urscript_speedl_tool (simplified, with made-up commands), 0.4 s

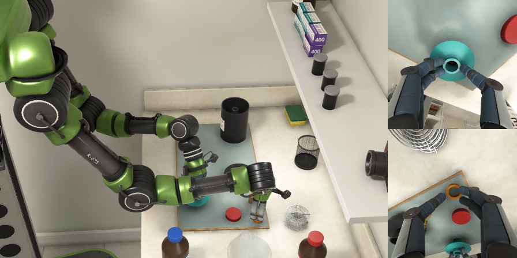R 216 1261 1078, 0 100 0, -34 0 -94, 24, tips 0 -21 146, 12 20 147, -12 20 147. L 12 1250 1151, 0 100 0, 51 0 -86, 27, tips 0 23 145, 12 -22 147, -12 -21 146. Base. Camera 1304, 0 65 76, 100 -1 0

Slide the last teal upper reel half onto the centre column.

right: speedl(in_tool([0.000, 0.000, 0.000, 0.00, 0.00, 0.00]), a=5)
right: rq_move(206)
right: set_thumb([0.000, 0.000, 0.000])
right: set_index([0.000, 0.000, 0.000])
right: set_middle([0.000, 0.000, 0.000])
left: speedl(in_tool([0.064, -0.048, -0.104, 0.00, 0.00, 0.00]), a=5)
left: rq_move(232)
left: set_thumb([0.000, -0.005, -0.001])
left: set_index([0.000, 0.006, -0.002])
left: set_middle([0.000, 0.004, -0.002])
set_base([0.000, 0.000, 0.000])
